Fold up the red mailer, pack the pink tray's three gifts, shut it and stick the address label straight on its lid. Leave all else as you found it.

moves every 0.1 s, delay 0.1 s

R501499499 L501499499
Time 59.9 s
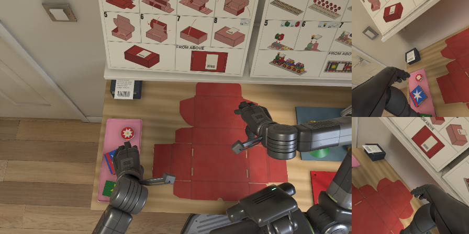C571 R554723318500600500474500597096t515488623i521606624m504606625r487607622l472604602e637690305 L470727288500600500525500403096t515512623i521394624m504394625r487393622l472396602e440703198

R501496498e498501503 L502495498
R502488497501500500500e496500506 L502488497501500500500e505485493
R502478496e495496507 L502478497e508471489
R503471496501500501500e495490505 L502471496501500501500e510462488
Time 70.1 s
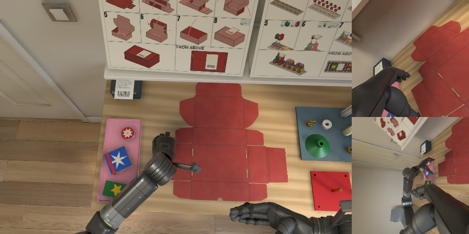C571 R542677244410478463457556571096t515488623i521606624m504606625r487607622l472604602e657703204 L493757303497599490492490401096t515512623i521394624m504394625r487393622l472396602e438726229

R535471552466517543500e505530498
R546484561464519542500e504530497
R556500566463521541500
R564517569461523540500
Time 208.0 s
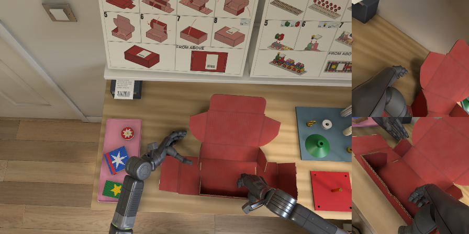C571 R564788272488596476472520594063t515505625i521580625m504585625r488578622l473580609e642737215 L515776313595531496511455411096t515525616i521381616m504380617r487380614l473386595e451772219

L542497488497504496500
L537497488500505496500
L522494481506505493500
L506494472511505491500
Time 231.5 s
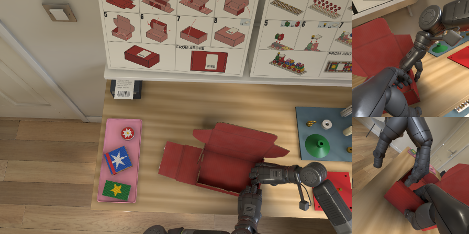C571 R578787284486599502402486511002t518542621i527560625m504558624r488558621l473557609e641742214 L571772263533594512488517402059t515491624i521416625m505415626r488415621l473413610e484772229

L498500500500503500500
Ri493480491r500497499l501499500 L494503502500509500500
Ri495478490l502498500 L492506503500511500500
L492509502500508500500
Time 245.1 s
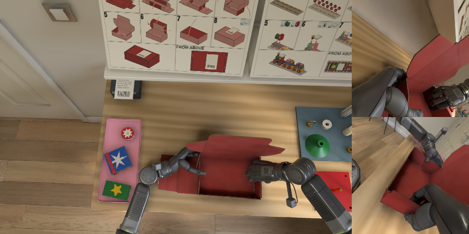C571 R577787286508600500402508516003t515536623i521553623m505555623r487557621l473557609e636737220 L526778301597507476476487404074t516496625i520406625m504407625r487409621l472410609e451775215

L481491501487500501500t499497499i501507500m500505500
L461492502489500501500l500502501
L451493506493495505500t500495500i500507500m500505500r501501500l500499500
L454496510498490510500t500493501m500502500l500501500e467482491
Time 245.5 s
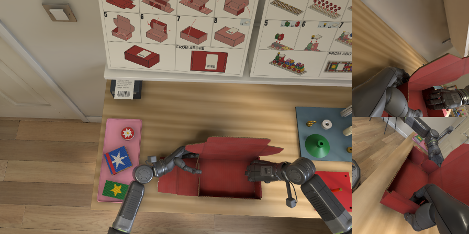C571 R576787286508600500401508515003t515536623i521553623m505555623r487557621l473558609e636737220 L520775301597504475477471407069t515495624i521411625m504410625r487407621l473409608e445771216

L466498512501486513500t501480499i499511500m500506500r500503500l500501500e469481491
L475500513503485514500t502470495i499515499m500508499r500505501l500502501
L482499513504485514500t500504500i500499500m500503500r500504500l499501500
L486499511504487515500r500504500l499499500
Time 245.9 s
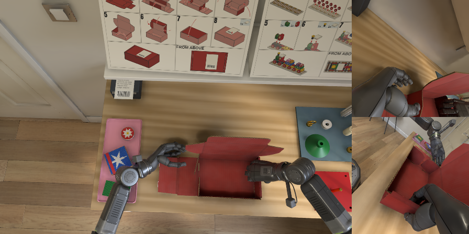C571 R576787286508600500402508515003t515536623i521553623m505555623r487557621l473558609e636737220 L504775306598520493499469405035t516472622i520425625m504418625r488412622l473412610e432763212

L491496506507491514500l499498499
L496495499510497513500l500500499
L500493493513505510500l500502500
L501492489513510508500l500502500
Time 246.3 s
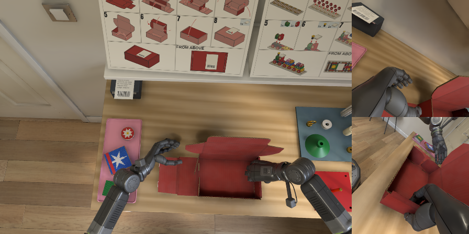C571 R576787286508600500402508515003t515536623i521553623m505555623r487557621l473558609e636737220 L500775308593536505514478403059t515490625i521416625m504416625r488415621l473413610e427758211

L501491488514514506500l499498499
L501491487513515505500
L501490487513516504500
L501490487513516504500
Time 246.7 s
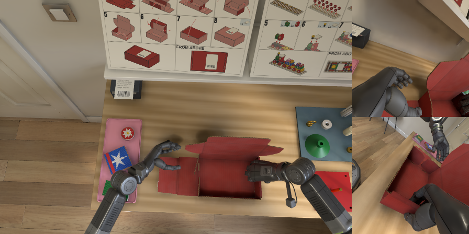C571 R576787286508600500402508515003t515536623i521553623m505555623r487557621l473558609e636737220 L500772303590544498499497400059t515491625i521416625m504416625r488415621l474417611e426758209

L501490487513516504500
L501491486512516504500
L501490485512516504500
L502490485513516505500
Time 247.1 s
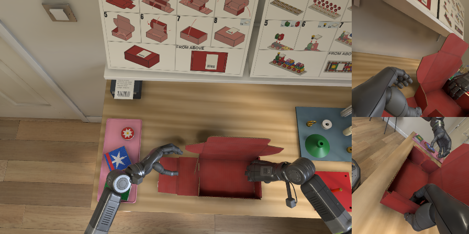C571 R576787286508600500402508515003t515536623i521553623m505555623r487557621l473558609e636737220 L500768297586550487478513403059t515491625i521416625m504416625r488415621l474417611e427760208

L502490485513516505500
L502490484513515505500
L503491483514513507500
L505491482514509509500
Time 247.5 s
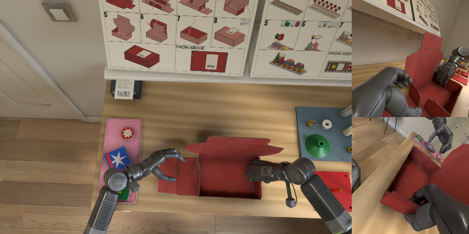C571 R576787286508600500402508515003t515536623i521553623m505555623r487557621l473558609e636737220 L500765291579558479457527414059t515491625i521416625m504416625r488415621l474417611e427760209

L513494485511502512500
L523497488507494513500e486484496
L533499491503488514500
L538498492502485514500
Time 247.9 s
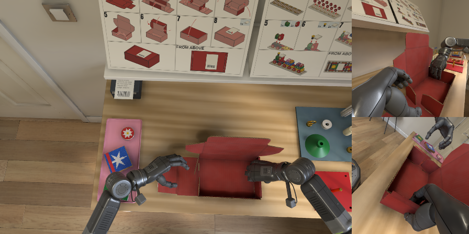C571 R576787286508600500402508515003t515536623i521553623m505555623r487557621l473558609e636737220 L504763285568572486449533420059t515491625i521416625m504416625r488415621l474417611e424756207

L541498494501484513500
L542498494500485513500
L544499495499484513500
L546498495499484514500
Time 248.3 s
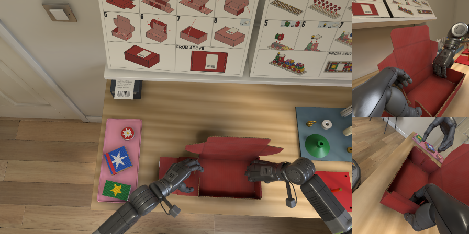C571 R576787286508600500402508515003t515536623i521553623m505555623r487557621l473558609e636737220 L518763282555583499460525412059t515491625i521416625m504416625r488415621l474417611e425753213

L550498494499484514500
L553498493500485515500
L556499488500486515500
L557499482499487515500
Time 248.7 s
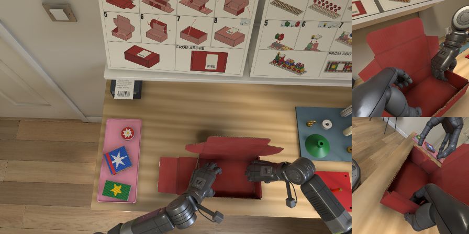C571 R576787286508600500402508515003t515536623i521553623m505555623r487557621l473558609e636737220 L536763280538592508475518405059t515491625i521416625m504416625r488415621l474417611e445759228

L557501476498489515500
L556503472498490515500e578486525
L556506472498492513500e569475522
L554509475499493511500e561466519
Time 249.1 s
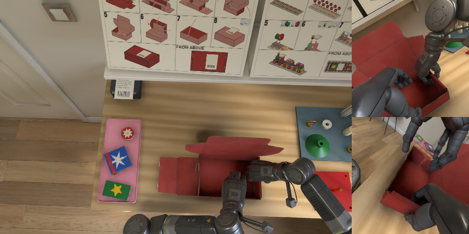C571 R576787286508600500401508515003t515536623i521553623m505555623r487557621l473558609e636737220 L557764271519598510487513402059t515491625i521416625m504416625r488415621l474417611e475757240

L540514484499496507500e540471512
L522518492e520486505
L507515499
hold
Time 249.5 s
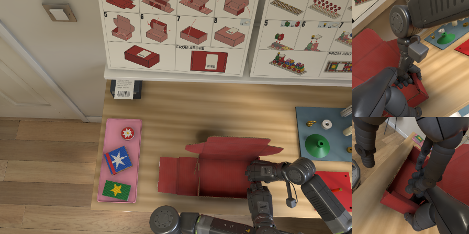C571 R576787286508600500401508515003t515536623i521553623m505555623r487557621l473558609e636737220 L573768264507599511493511401059t515491625i521416625m504416625r488415621l474417611e493747245

hold
hold
hold
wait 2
L500500501
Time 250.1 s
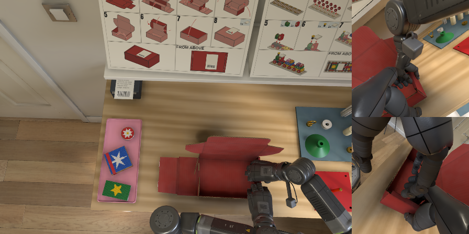C571 R576787286508600500401508515003t515536623i521553623m505555623r487557621l473558609e636737220 L574770264508599510492511401059t515491625i521416625m504416625r488415621l474417611e493748245

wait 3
L500505500500499500500
L500509500
L500512499500499500500
L500512499500499500500
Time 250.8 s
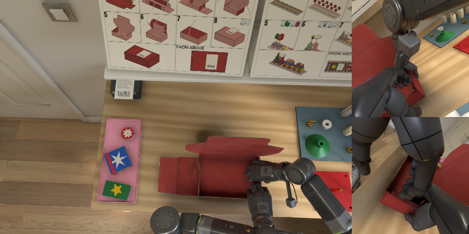C571 R576787286508600500401508515003t515536623i521553623m505555623r487557621l473558609e636737220 L574772264508599510493511401059t515491625i521416625m504416625r488415621l474417611e493749244

L500515498499498500500
L500518498
R503515498498501499500 Li501501501
hold
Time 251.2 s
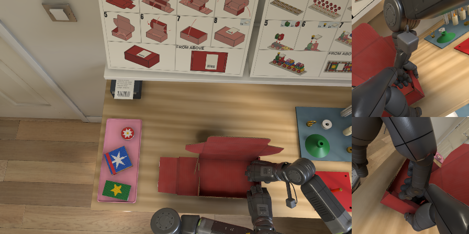C571 R577787286508600500402508516003t514536623i521553623m505556623r487558621l473558609e636737220 L574773263509599514495515401061t515491625i520413624m504416625r488415621l474417611e493750243

Li501503502
Li501504502
hold
Li502505502
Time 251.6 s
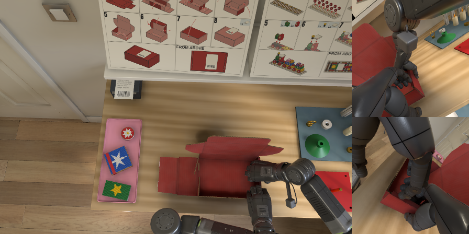C571 R577787286508600500402508516003t514536623i521554623m505556623r487558621l473558609e636737220 L574773263509598515496515401061t515491625i520413625m504416625r488415621l474417611e493751243

L499517501
L499519501i502505501
L498522500i502505501
L498524500i502506501
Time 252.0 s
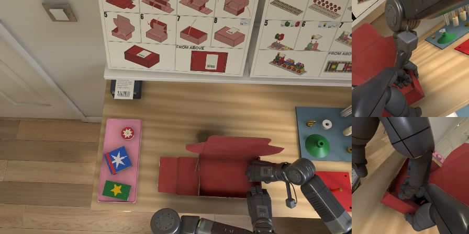C571 R577787286509600500402508516003t514536623i521554623m505556623r487558622l473558609e636737220 L574773263510598516496516401061t515491625i521414626m504416625r488415621l473417611e493751243

L498525500i502507501
Li502508500
R502514499
Li501510500
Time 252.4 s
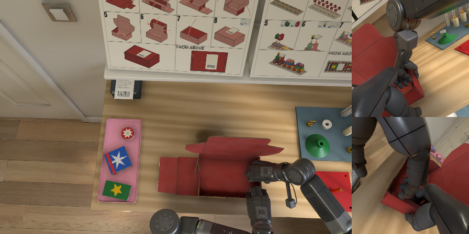C571 R577787286509600500402508516003t514536623i521554623m505556623r487558622l473558609e636737220 L574774262511598518496518402061t515491625i521412625m504416625r488415621l473417611e492751243

hold
L499523501i501511501
Rt506534483i499487494m500493497 L499519501i501512501
R502512499t505529487i499490496m500495498r501496498 L500510502
